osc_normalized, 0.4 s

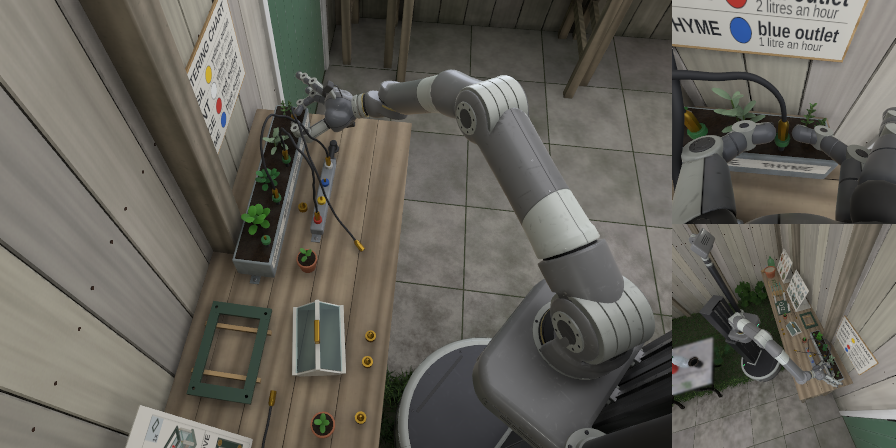R 896 -105 125, 76 55 -33, 59 -80 2, 19, tips 0 -22 158, 30 124 157, 0 20 160, -30 125 156. Base. Camera 164 471 1150, 36 -35 -87, -73 -68 -3

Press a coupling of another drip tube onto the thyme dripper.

[-0.041, -0.028, 0.019, 0.000, 0.000, 0.000, 0.76, 0.000, 0.000, 0.000, 0.000, 0.000, 0.000, 0.000, 0.000, 0.000, 0.000, 0.000, 0.000, 0.000, 0.000, 0.000]
